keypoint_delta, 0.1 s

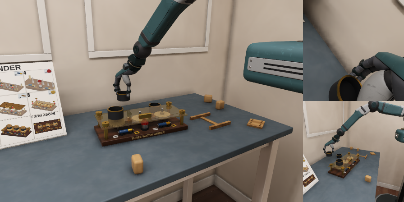R -130 277 983, 0 100 0, -72 -1 69, 51, tips 15 14 124, 24 79 125, 6 80 125. Base. Camera 385, 0 31 95, 100 -1 0

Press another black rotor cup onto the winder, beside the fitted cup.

R511491451492500510510501486t503539489i498479496m499479494 B500500500
